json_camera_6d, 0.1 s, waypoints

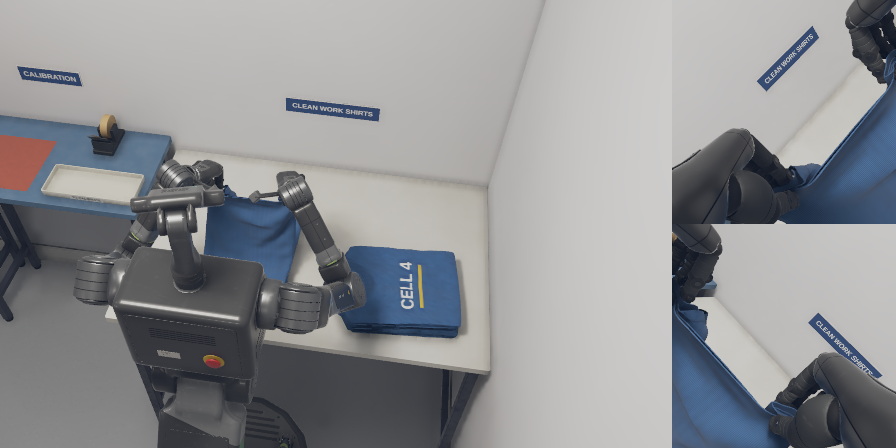R -145 -71 1865, -7 48 87, -15 -87 46, 2, tips 15 37 125, 21 53 126, 4 54 126, -12 45 120, -28 49 110. L -338 -97 1879, 6 50 87, -44 79 -43, 0, tips 15 -37 125, 20 -52 126, 3 -51 126, -13 -48 122, -28 -49 110. Base. Camera 2444, 4 -65 -76
{"right": {"position": [-0.145, -0.071, 1.865], "rotation": [-0.986, 0.100, -0.137, -0.153, -0.872, 0.465], "gripper": 0.002, "thumb": [0.015, 0.037, 0.125], "index": [0.021, 0.053, 0.126], "middle": [0.004, 0.054, 0.126], "ring": [-0.012, 0.045, 0.120], "little": [-0.028, 0.049, 0.110]}, "left": {"position": [-0.338, -0.097, 1.879], "rotation": [0.896, 0.358, -0.263, -0.440, 0.790, -0.426], "gripper": 0.000, "thumb": [0.015, -0.037, 0.125], "index": [0.020, -0.052, 0.126], "middle": [0.003, -0.051, 0.126], "ring": [-0.013, -0.048, 0.122], "little": [-0.028, -0.049, 0.110]}, "base": [0.000, 0.000, 0.000]}

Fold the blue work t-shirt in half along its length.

{"right": {"position": [-0.145, -0.073, 1.868], "rotation": [-0.986, 0.103, -0.134, -0.154, -0.874, 0.461], "gripper": 0.000, "thumb": [0.019, 0.072, 0.108], "index": [0.019, 0.033, 0.118], "middle": [0.005, 0.043, 0.120], "ring": [-0.011, 0.044, 0.120], "little": [-0.028, 0.049, 0.110]}, "left": {"position": [-0.337, -0.099, 1.882], "rotation": [0.895, 0.360, -0.265, -0.443, 0.788, -0.427], "gripper": 0.000, "thumb": [0.019, -0.073, 0.109], "index": [0.019, -0.031, 0.116], "middle": [0.005, -0.041, 0.120], "ring": [-0.013, -0.048, 0.122], "little": [-0.028, -0.049, 0.110]}, "base": [0.001, 0.000, 0.000]}
